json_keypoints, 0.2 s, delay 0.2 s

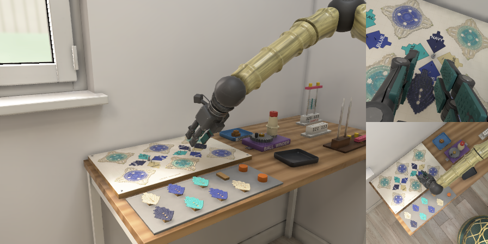R 813 -209 92, 59 -28 -76, -43 -90 0, 35. Base. Camera 389 571 390, 51 -82 -27, -85 -53 0
{"arm": {"points": [742.2, -175.4, 182.5, 824.9, -184.2, 91.8, 801.6, -233.7, 91.9]}, "base": [0.0, 0.0, 0.000]}

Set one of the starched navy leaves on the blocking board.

{"arm": {"points": [821.8, -223.0, 175.7, 904.4, -233.5, 85.6, 882.7, -279.7, 85.6]}, "base": [-0.2, 0.0, 0.000]}
